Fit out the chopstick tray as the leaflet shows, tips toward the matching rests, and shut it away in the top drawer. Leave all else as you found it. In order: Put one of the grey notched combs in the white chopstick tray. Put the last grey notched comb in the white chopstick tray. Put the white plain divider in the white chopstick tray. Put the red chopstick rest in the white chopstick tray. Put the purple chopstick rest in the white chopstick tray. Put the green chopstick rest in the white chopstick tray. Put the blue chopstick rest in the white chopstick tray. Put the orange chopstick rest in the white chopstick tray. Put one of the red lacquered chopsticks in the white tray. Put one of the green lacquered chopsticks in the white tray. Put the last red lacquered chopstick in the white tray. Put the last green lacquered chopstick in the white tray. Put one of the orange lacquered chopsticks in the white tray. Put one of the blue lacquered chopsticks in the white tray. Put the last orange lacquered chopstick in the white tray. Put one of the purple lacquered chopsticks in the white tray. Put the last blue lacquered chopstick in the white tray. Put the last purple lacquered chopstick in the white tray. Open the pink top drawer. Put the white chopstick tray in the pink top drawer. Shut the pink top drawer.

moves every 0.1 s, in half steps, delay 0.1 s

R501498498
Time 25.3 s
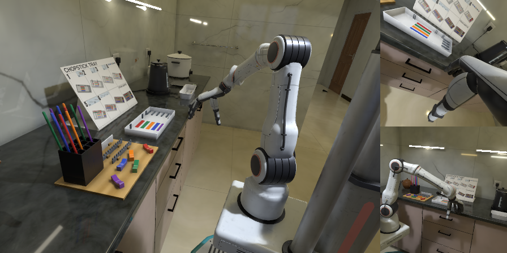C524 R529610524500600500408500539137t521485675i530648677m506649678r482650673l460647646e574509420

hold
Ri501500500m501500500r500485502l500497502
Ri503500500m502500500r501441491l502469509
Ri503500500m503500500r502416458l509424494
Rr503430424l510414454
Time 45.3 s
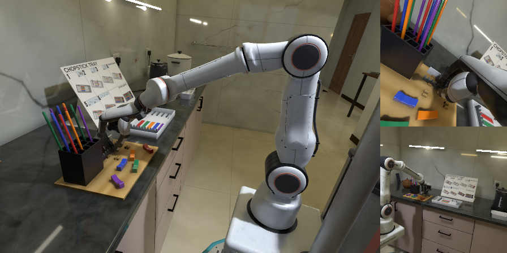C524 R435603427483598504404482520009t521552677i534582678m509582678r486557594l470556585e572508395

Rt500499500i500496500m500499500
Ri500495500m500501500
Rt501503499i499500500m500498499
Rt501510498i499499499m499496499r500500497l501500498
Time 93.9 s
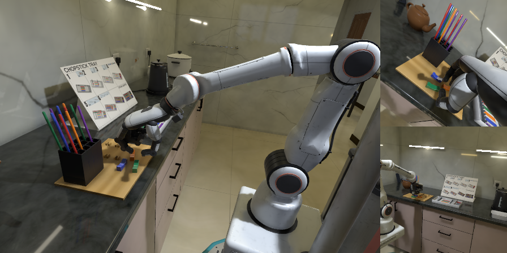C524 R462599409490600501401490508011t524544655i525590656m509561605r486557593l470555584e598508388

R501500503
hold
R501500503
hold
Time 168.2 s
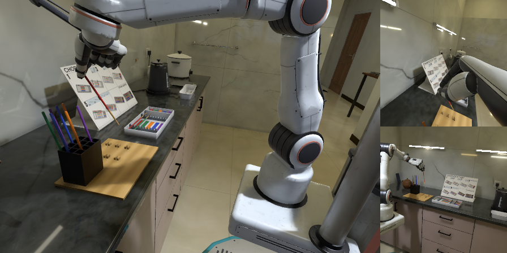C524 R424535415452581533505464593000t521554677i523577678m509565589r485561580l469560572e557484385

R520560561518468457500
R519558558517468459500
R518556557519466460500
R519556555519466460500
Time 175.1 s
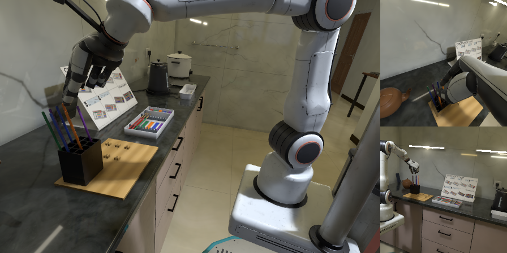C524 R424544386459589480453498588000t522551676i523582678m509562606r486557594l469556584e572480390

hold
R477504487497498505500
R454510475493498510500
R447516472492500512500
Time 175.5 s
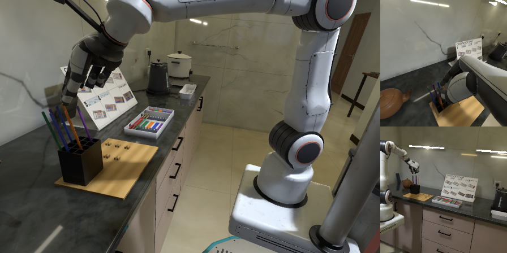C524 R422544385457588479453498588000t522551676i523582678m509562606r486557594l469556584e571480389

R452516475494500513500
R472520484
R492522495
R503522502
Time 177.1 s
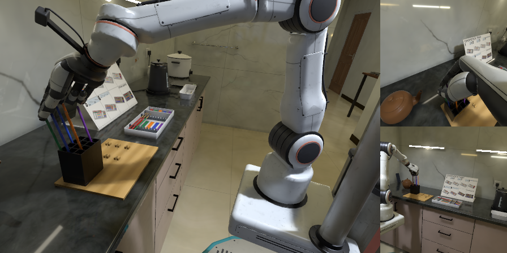C524 R412553379451583475453498588000t522554677i523578678m509562605r486557593l470556584e563482388

R500476500i501493498m500500495r500500496l501501496
R497464498m500500495r500500496l501501497
R495462497i501492498r500500496l501501497
R498474499m500500496r499501496l500501497
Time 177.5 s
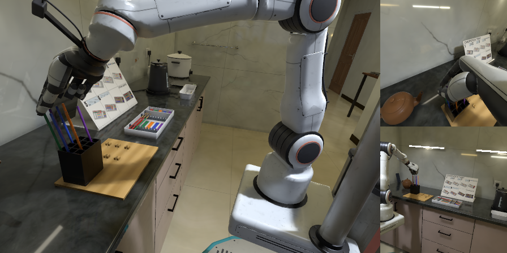C524 R411548379451583475453498588000t522555676i523578678m509561598r486557587l470557579e563482388

Rm500500496r499501496l500501497
hold
Rm500500496r500501497l500501497
hold
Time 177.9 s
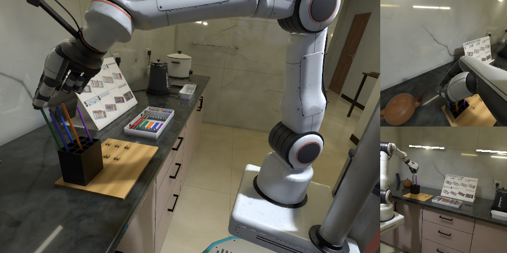C524 R411545378451583475453498588000t522554676i523577678m509561594r486558583l470558575e562482387

Rm500501497r500502498l500501498
hold
R502498504m500502498r499502499
hold
R503496502
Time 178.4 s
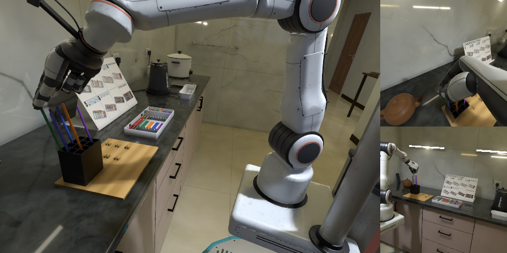C524 R411545379451583475453498588000t522554676i523577678m509563590r486560580l469560572e562482388

hold
hold
R497468498
R492434495
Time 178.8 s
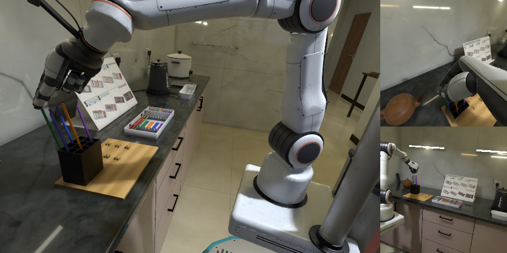C524 R411545379451583475453498588000t522554676i523577678m509564589r485560580l469560572e563482388

R487400491
R483384489
R482372488
R482374488
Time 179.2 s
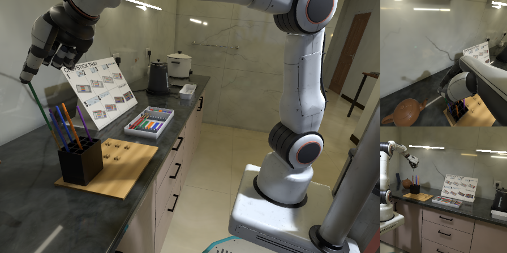C524 R407526377451583475453498588000t522554676i523577678m509564589r485560580l469560572e560483387

R482382491499500502500
R484390492
R496410514503500499500
R512430548508496495500
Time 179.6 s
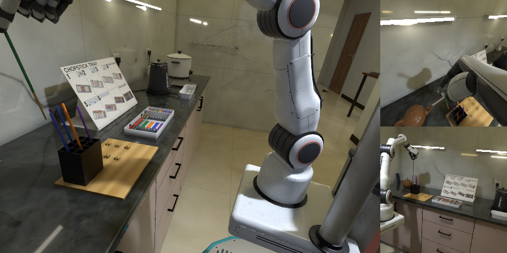C524 R403500374451583475453498588000t522554676i523577678m509564589r485560580l469560572e549487384

R527454582513492494500
R542476604518490490500
R549500611523490486500
R549520608527488484500
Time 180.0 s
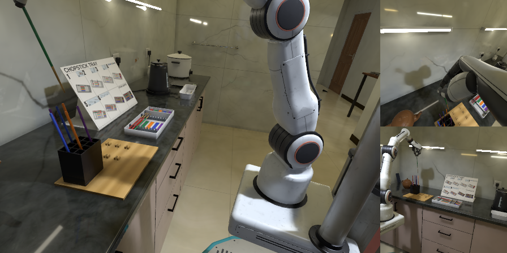C524 R409490390457588481448493585000t522554676i523577678m509564589r485560580l469560572e548487387

R545548596531486482500
R542572582532488480500
R539590568535488480500
R537600565536486478500
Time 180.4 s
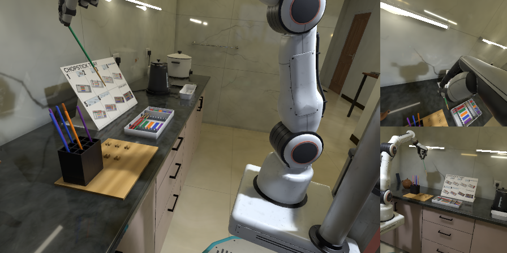C524 R419500412470595497438483577000t522554676i523577678m509564589r485560580l469560572e559483392

R534604561536484478500
R534606558536484478500
R535606556538484479500
R535604556538484479500
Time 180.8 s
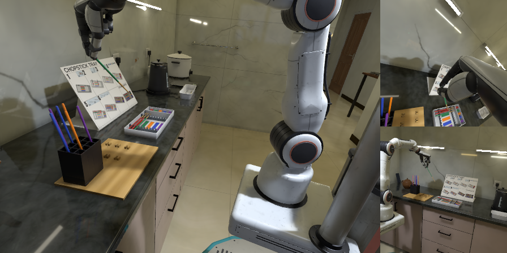C524 R426523427485597520426475563000t522554676i523577678m509564589r485560580l469560572e567481392

R534606558536484478500
R534606558535486480500
R535610559535486480500
R535606556532484480500
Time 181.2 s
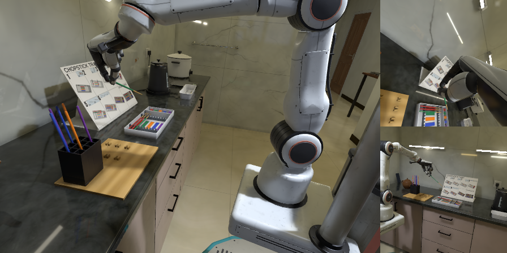C524 R434546441496589545415473546000t522554676i523577678m509564589r485560580l469560572e570481393

R537606557531486482500
R535606559530488484500
R535608559528488483500
R535604559524488485500
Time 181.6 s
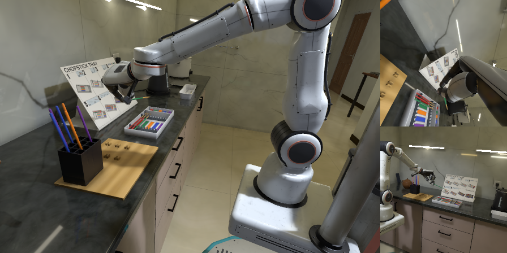C524 R442569455502576565407477530000t522554676i523577678m509564589r485560580l469560572e566481394

R531590551519490489500
R524570540514494493500
R515540524509496497500
R506514509
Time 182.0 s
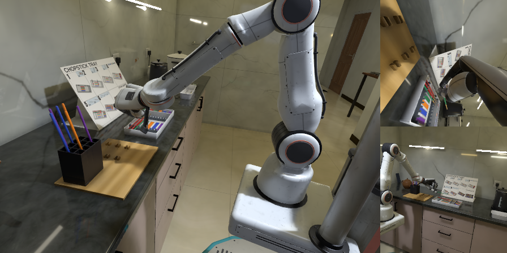C524 R448588466504565576404483520000t522554676i523577678m509564589r485560580l469560572e558483397

hold
hold
R503518502492500509500
R505538503486500517500
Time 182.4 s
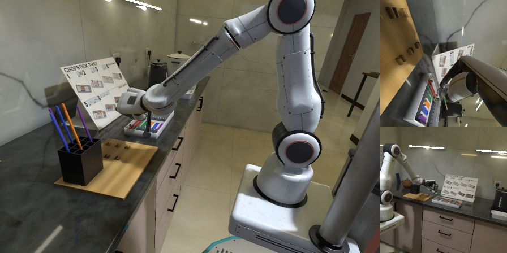C524 R449590468503564577403483519000t522554676i523577678m509564589r485560580l469560572e557484398

R506542502487498516500
R504534501492498509500
R503526502497500505500
R502520501
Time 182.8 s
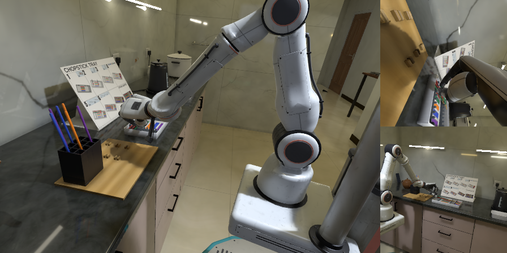C524 R449599468496570571405475520000t522554676i523577678m509564589r485560580l469560572e554485400

R503510499
hold
hold
hold
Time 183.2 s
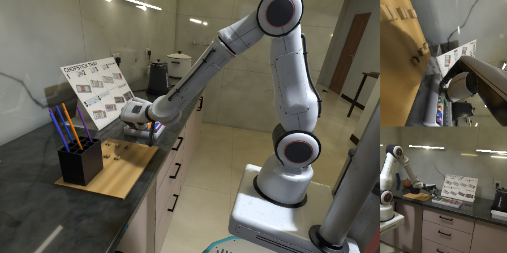C524 R449602468496570571406474520000t522554676i523577678m509564589r485560580l469560572e552486400

hold
hold
R501500498
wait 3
R501484498
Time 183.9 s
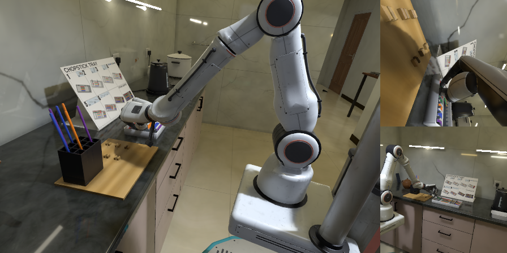C524 R449602468496570571406474520000t521554676i523577678m509564589r485560580l469560572e552486400

R500470500
R502464501
R503470499
R503480499
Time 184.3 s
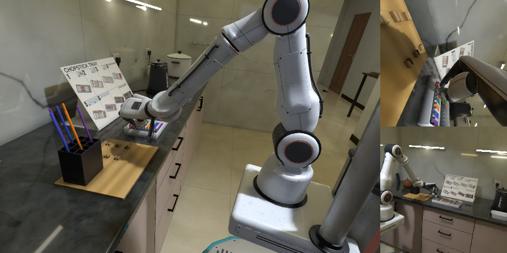C524 R449597468496570571406474520000t522554676i523577678m509564589r485560580l469560572e555484399

hold
hold
R503512502500498500500
R503522502500496500500
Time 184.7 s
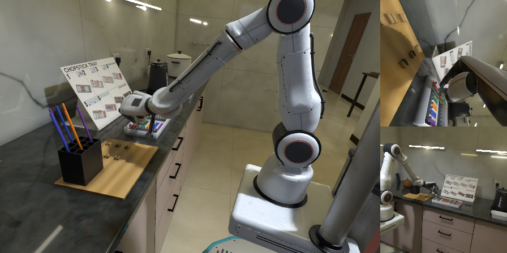C524 R449595467496570571406474520000t522554676i523577678m509564589r485560580l469560572e557484399

R503524502
R502516501
R502512501
R503512499
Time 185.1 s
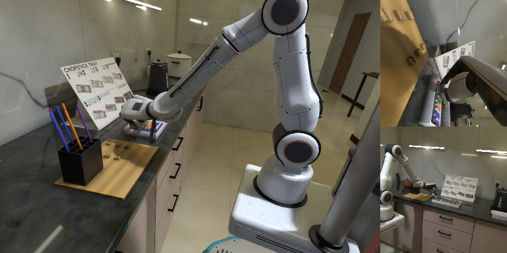C524 R449599468495570571405474519000t522554676i523577678m509564589r485560580l469560572e554485400

hold
hold
hold
R502498501t501504499i501496499
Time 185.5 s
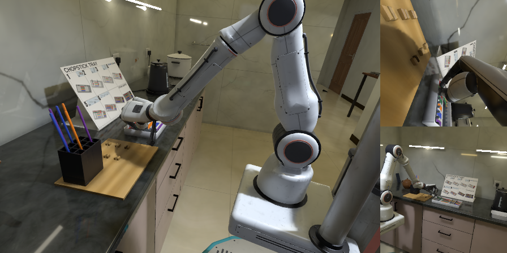C524 R449601468495570571405474519000t522554676i523577678m509564589r485560580l469560572e553485400

Rt500501500i500499500
Rt500499500i500501500
Rt500498500i500502500
Rt500498500
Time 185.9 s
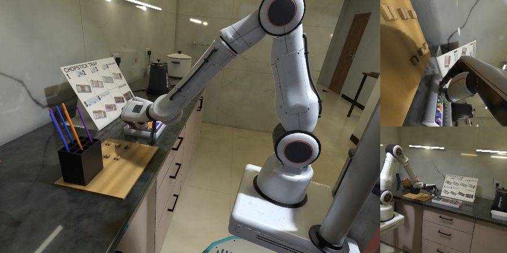C524 R449601468495570571405474519000t522553677i523578679m509564589r485560580l469560572e553485400

Rt500497500i499503500
Rt500497500i499504500m500500501r500500501l500500501
Rt500498500i499505500m500500503r500498506l500500504
Rm500498510r500498505l501497507
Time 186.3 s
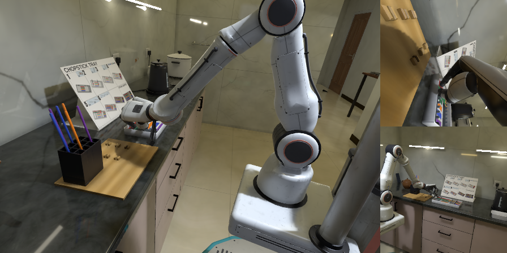C524 R449601468495570571405474519001t521550676i523581678m509564589r485560580l469560573e553485400

Ri500502500m500499506r501496506l502495506
R501482498499500502500t500501500i500499500m500499509r500499507l501497506
R502456494m499500508l501499505
R498434475491504506500r500501505
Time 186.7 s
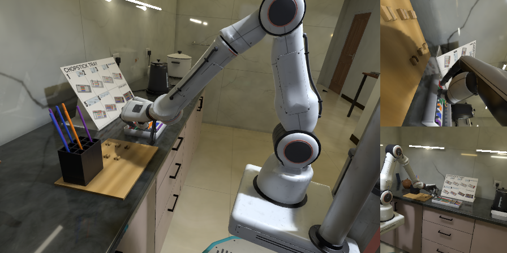C524 R449600468494571571405474519003t521549677i522584679m509562598r486556588l470555580e554485400

R494422443477512514500r500500503l500500502
R491422422466518519500m500500501l500500501
R490426417459522523500
R489432421455524525500
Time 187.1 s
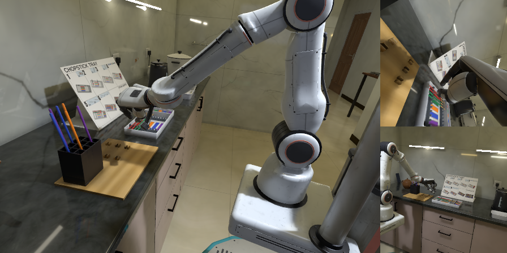C524 R448585457492579560410469530001t521550676i522583679m509562605r486557593l469555584e567481395

R490438427456524524500
R493442431456522524500
R494444432455522525500
R493444433455524525500
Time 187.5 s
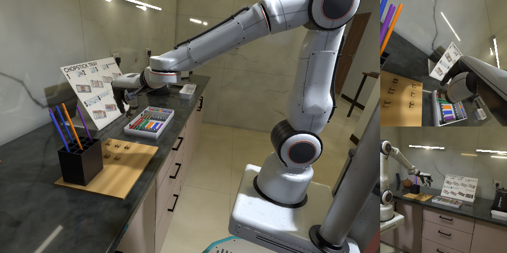C524 R445572439484593534424466555001t521550677i522583679m509562605r486557594l469555584e577480392

R495446435456522524500
R494446432456522524500
R494444429455522525500
R494442425455522525500
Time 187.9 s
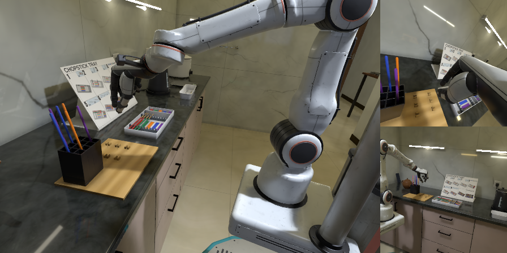C524 R443560422468595507441475577001t521550677i522583679m509562605r486557594l469555584e585480391

R495440420456522524500
R494446425464518519500
R493458441475512512500
R495474463484506506500
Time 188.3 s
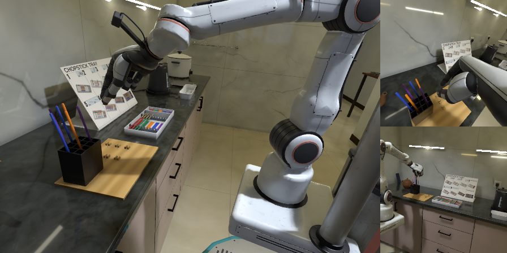C524 R440547404451586485458491590001t521550677i522583679m509562605r486557594l469555584e591480392

R498488484
hold
hold
hold
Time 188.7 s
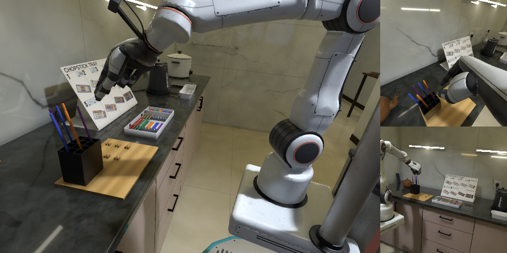C524 R439544399448583481461496592001t521550677i522583679m509562605r486557594l469555584e592480392

hold
hold
R501500503
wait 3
R476504489
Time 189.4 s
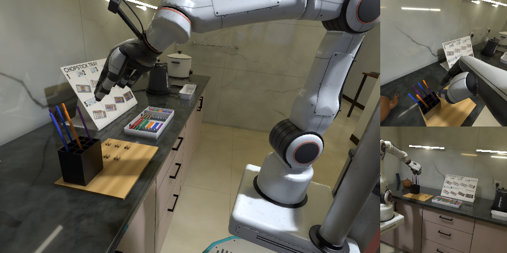C524 R439544399448583481460496592001t521550677i522583679m509562605r486557594l469555584e592480392

R450508477
R439516472
R448516478
R470520488
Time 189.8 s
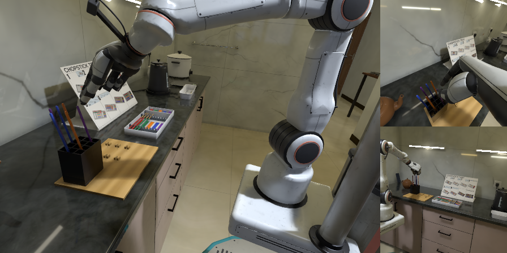C524 R429547395449584481461497592001t521550677i522583679m509562605r486557594l469555584e582480391

R491522496
R503522502
R505520503
R505512503
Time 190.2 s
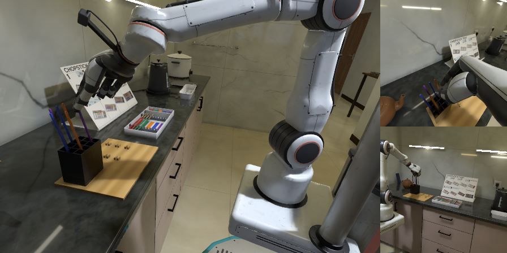C524 R426552394448583481461496592001t521550677i522583679m509562605r486557594l469555584e577480391

hold
hold
Rt500502500i500496500
Rt500505500i501494500
Ri501494500
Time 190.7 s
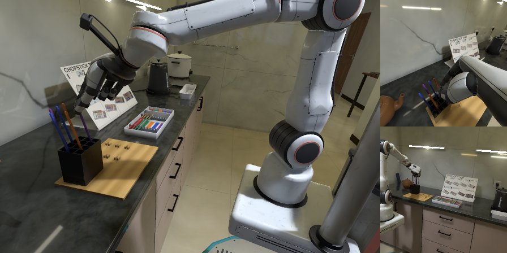C524 R427553394448583481461496592000t521551676i522582679m509562605r486557594l469555584e577480391

Rt500504500i501494500
Rt500502499i500496498
Rt500506498i501492497m500500497r500500497l501501498
R502498501t501508497i502492496m500500495r500500496l501501496
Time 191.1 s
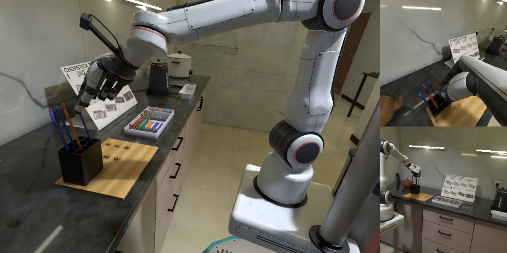C524 R427553394448583481461496592000t521553677i523577679m509562605r486557594l469555584e577480391

R500488500i501493497r500500496
R498476499t501508498i501492498m500500495r500500496l501501496
R497466498m500500496r500500496l501501497
R497464498m500500496r500501496l501501497
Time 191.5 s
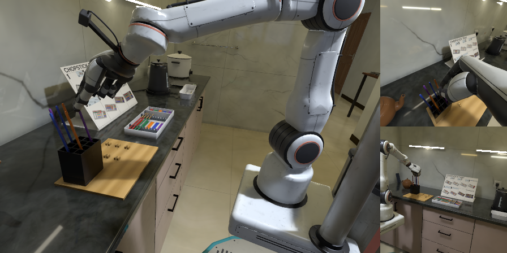C524 R426550394448583481461496592000t521555676i523577678m509562600r486557589l470557580e577480391

R498474499m500500496r500501496l500501497
Rm500500496r500501496l500501497
Rm500500496r500501496l500501497
Rm500500496r499501497l500501497
